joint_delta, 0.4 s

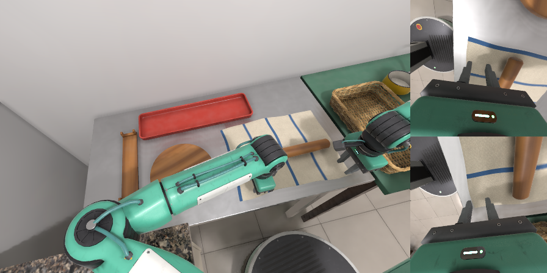R joints 100 47 -112 138 -96 76 10, 372 -171 848, 0 -1 -100, 99 -17 0, 32. L joints 89 41 -98 126 84 -83 -14, 436 132 845, 0 0 -100, 98 -17 0, 32. Torso joints 548. Camera 274 323 1477, 53 -15 -84, -37 -93 -7

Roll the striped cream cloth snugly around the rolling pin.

R474495479493455482508500 L479513481512467513504500 T501
